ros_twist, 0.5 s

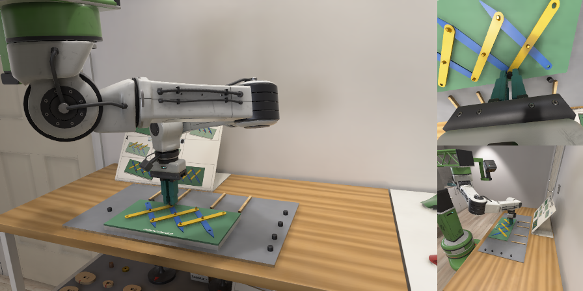R 716 78 53, 0 0 -100, -8 100 0, 13. Base. Camera -76 -484 461, 87 43 -25, 44 -90 -4

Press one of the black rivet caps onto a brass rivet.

twist: {linear: {x: 0.000, y: 0.000, z: -0.007}, angular: {x: 0.00, y: 0.00, z: 0.00}}
gripper: {position: 0.000}
cmd_vel: {linear: {x: 0.000, y: 0.000}, angular: {z: 0.000}}
